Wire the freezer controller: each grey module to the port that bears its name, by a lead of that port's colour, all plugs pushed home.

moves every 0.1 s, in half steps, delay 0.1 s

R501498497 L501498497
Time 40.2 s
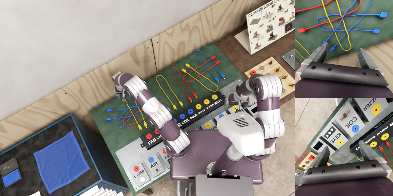C567 R587855378500600499400500506094e591733351 L427862407499600500400499506094e460756368

R497498495498498501500 L508492482497498499500
R490494490497492499500 L518486458493492499500
R482490483495486498500 L533476430487488498500
R473486476492482498500 L544468404482484496500
R470486473490482499500 L548462390479480495500
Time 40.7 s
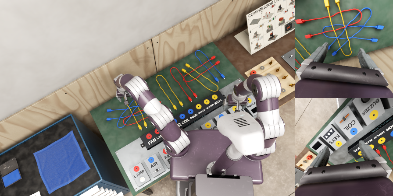C567 R583854375501600496400501499094e589733350 L432859396501600494400501500094e461752365

R470486473490480499500 L550462387479480495500
R468486474490480499500 L552462386479480495500
R468486474488480499500 L552462386477480494500
R468486474488480499500 L552460386477478494500
R471484475491480500500 L552460386477478494500
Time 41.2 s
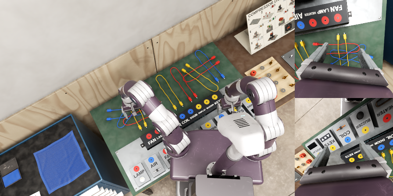C567 R575850369505599487402503480094e583731347 L444850367507597477402503481094e468739353

R470484473491480500500 L554460385477480494500
R470484473488480499500 L554460385477480494500
R469486476488478499500 L552462386477480494500
R469486476490480499500 L551462388477480494500
R475488479491484500500 L545466407479484495500
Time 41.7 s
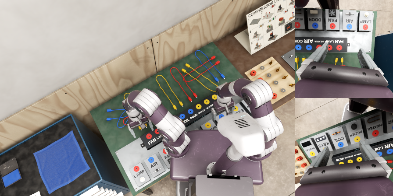C567 R566846363510598480408501462094e579730344 L458841338517591462407502462094e475730340

R483492486494488501500 L533476435485488497500
R492496493496494500500 L519486463
R498498496 L508492485495496498500
R502498499500500500500 L503496496
hold
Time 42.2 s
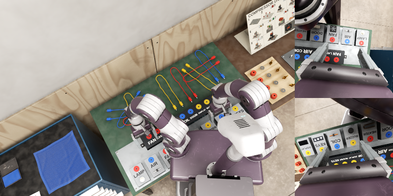C567 R563845360512597477411500455094e576730343 L463836326522587455411500455094e479727333

R502500499
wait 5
R504498498 L504498498
hold
hold
hold
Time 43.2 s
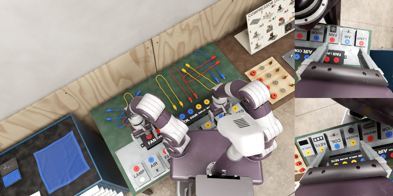C567 R563845360512597477411500455094e576730343 L463836326522586455411500455094e479727333

R504504507498488505460 L494506523511510499460
R503512519499474510460 L490518553523522497460
R506520533502462512460 L490528583534536491460
R507524542509452516500 L495538605539548488471
R502530546517454516500 L510544611539558488500
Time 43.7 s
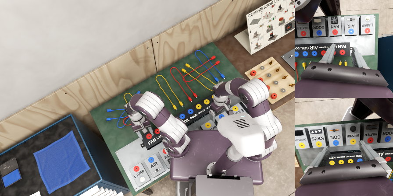C567 R563849366508598481426493433094e576732347 L461842342518593469403512479032e477729338

R496536548527460517500 L527548608538562491500
R489540547538472520472 L542550598537564501500
R481540544546482523500 L554552591537562510500
R482536542552490524500 L568552584540560515500
R484526538550492525500e494522514 L575548576541556517500
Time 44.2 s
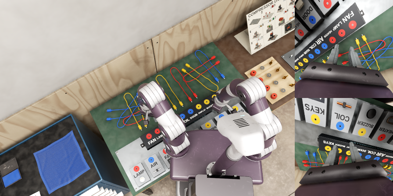C567 R560858377494599510444506417037e576736349 L470855366506599489406510533032e480733348

R489516531542490518500 L573538560538548516500
R494510523534484513500 L569530547534540513500
R497508520528484510500 L562524535530534509500
R498506513519486506500 L551514527523526506500
R498504508513488502500 L536508517518518504500
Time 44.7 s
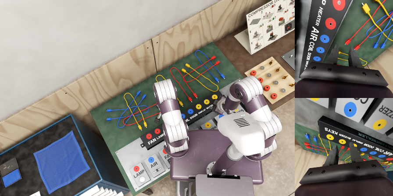C567 R558863385478589539453526416037e575743354 L488864380495598520427483567032e494740353

R498502505508490502500 L526508511513514502500
R499502503 L517504507508508498500
R500500500503498501500 L510500501504504498500
Le513524411
Le514524413
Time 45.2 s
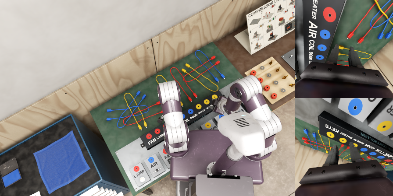C567 R558864386475587542457529414037e575744355 L492866382496597526432479570032e496742354

Le513524414
Le513524414
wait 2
B502504504
B507514516
B513529532
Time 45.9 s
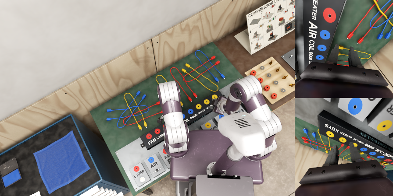C567 R556863386474587542457529414037e575744356 L491865381496596526432478570032e495742354

B518542546
B520549553
B521550555
B519545549
B514534538
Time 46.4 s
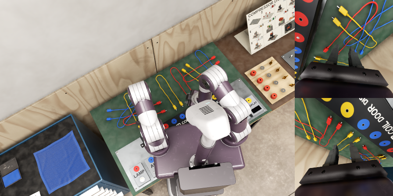C567 R517864397468587537473529408037e544744369 L453866381492597525420479557032e467742354

B508519521
hold
hold
hold
L498500501
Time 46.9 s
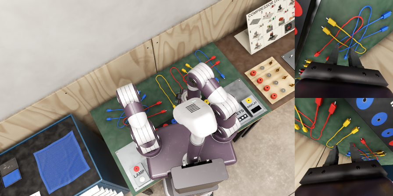C567 R507863398465587535478529407037e531744373 L444865379490596525418478552032e454742353

hold
hold
hold
hold
hold
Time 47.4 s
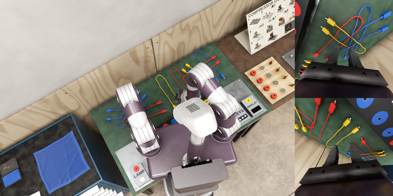C567 R506864399466587535478529407037e531744373 L443866379491597524417479552032e454742353

hold
R493506504504486503500 L521506509509514500500
R483512511508472507500 L545514521518532499500
R476516515505456513500 L572516525523548492500
R473518512502446520500 L591514521526560481500
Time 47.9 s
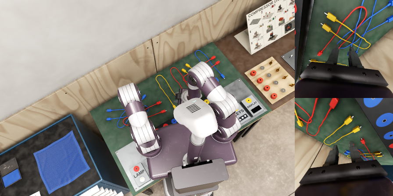C567 R503866401455584530494531405037e532748379 L451868383498594535429474565032e455745356

R479514507498444522500 L597506507522564470500
R485510501493444520500 L595498492517562464500
R492506498491444516500 L586490479512562464500
R502504495491444514500 L579486469509562466500
R507506492491440509500 L574484460506564469500
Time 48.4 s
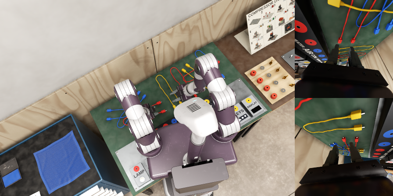C567 R499869401435576501532528410037e539755392 L472868382539584538463477590032e449750362

R509508491491436505500 L571482455504568473500
R506510486492430498500 L572482452500572479500
R504514482492424493500 L573482449496574484500
R504520478493420483500 L574484447493576492500
R508524477497418477500 L573486445490578499500
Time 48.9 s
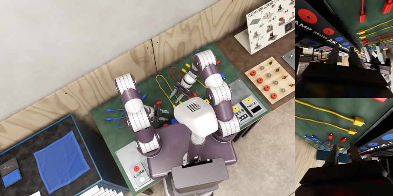C567 R500872399449575457580521444037e539762401 L491864370568574502519480596032e449753371

R506530478502420474500 L570490444492578507500
R506536481505426472500 L566490449495576512500
R506532486506442478500 L552492461499560512500
R504520491507462487500 L534494475500538509500
R502510495503482494500 L516496487500520504500
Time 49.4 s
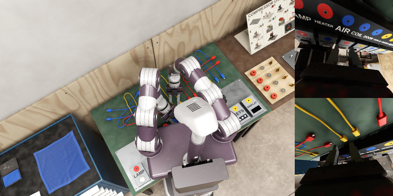C567 R501880395500581442600502502037e521773399 L507862359549578461572488568032e476749375

L504498495
hold
hold
hold
hold
hold
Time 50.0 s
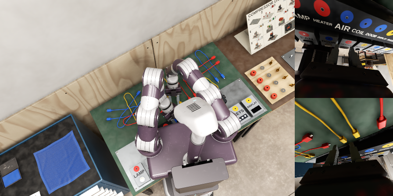C567 R501881395504582443600500507037e519774398 L508862358546578458576489564032e480748374

hold
hold
R500498496 L501500497
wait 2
L499498498
hold
R499496498
R499474498500508500500
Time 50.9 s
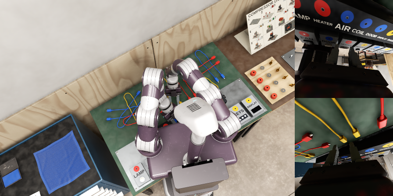C567 R501881394504582443600500507037e519774398 L508862358546578458576489564032e480748374

R501448497500516500500 L503500496
R513434500499522503500 L517504493499506503500
R525434500497522504500 L530508493499512507504
R533458503497516504500 L536510492500514509500
R530484502497506504500 L534508491499512507500
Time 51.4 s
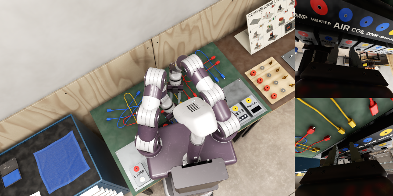C567 R503868394495582442600501493037e525762396 L511863357543579456579491561036e484749374

R519498501 L520504496499508503500
hold
hold
hold
hold
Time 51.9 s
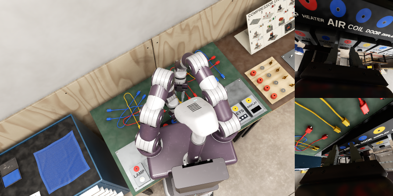C567 R507867395492581442599503490037e529761397 L515864356537580453583494556036e490750374

hold
B500500505
B500500519
B500500537
B499500550
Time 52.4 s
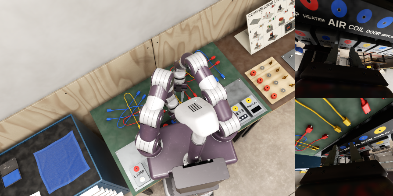C567 R506867395493581441600503492037e527761397 L515864356538580454581494558036e488750373

B499500552
B500499543
B500499524
hold
hold
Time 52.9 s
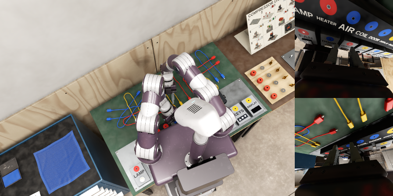C567 R493867392502581441600503508037e514761398 L508864355545580461572494569036e480750368

R503498496500502500500
hold
hold
hold
R502500499 L504500498
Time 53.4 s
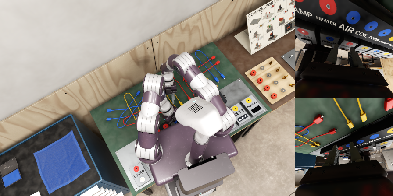C567 R494867392502581441600503507037e514761398 L508864355545580460572494569036e480750368

R513510502498500501500 L515500499499506503500
R524524507 L527500499498512505500
R533546511500498500500 L534502500498512505500
R535560511504494498500 L533502498498512505500
R524554507504494495500 L522500499497508504500
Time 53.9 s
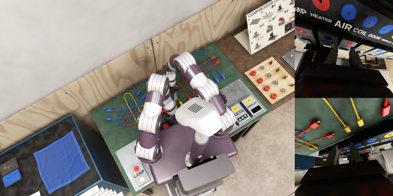C567 R499874394502580440600503508037e516767403 L514865355539581456577497564036e488750367

R513538502506496494500 L511500499498504501500
R503518501505498497500
hold
L501498497
hold
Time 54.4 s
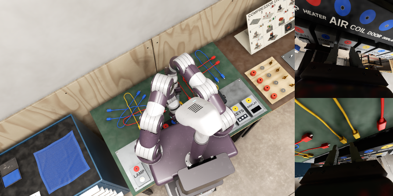C567 R501881395506582443599500511037e515771404 L516865355537581454579499562036e489751367

hold
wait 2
R500508496
R502518495500502500500
R500528496
R499534498
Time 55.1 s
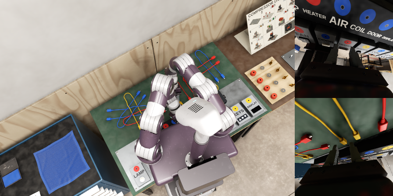C567 R501884394506582443600500510037e514774404 L516865355537581454579499562036e489751367

R499530498
R501518497
R501508497
hold
hold
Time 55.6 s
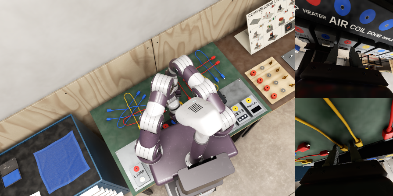C567 R501889394506582443600500510037e514778405 L516865355537581454579499562036e489751367

hold
hold
R499502498500502500464
hold
R501502497501500502500
hold
